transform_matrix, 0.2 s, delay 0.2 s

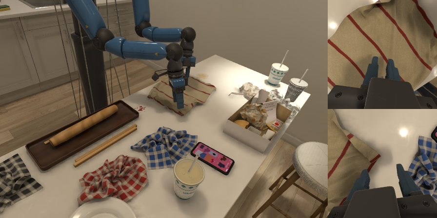R 616 -14 995, 28 0 -96, 78 -59 23, 60. L 504 167 991, 24 -24 -94, -71 -71 0, 20. Base. Camera 1043 -650 1560, -49 61 -63, 73 67 9
right matrix: 0.565 0.777 0.278 0.616 0.809 -0.587 -0.002 -0.014 0.161 0.226 -0.961 0.995; gripper: 0.060
left matrix: 0.665 -0.706 0.243 0.504 -0.663 -0.708 -0.242 0.167 0.343 0.000 -0.939 0.991; gripper: 0.020
base: 0.000 0.000 0.000

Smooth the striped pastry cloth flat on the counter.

right matrix: 0.388 0.875 0.289 0.616 0.914 -0.405 -0.001 -0.009 0.116 0.264 -0.957 0.989
left matrix: 0.550 -0.802 0.233 0.489 -0.732 -0.597 -0.329 0.133 0.403 0.010 -0.915 0.983
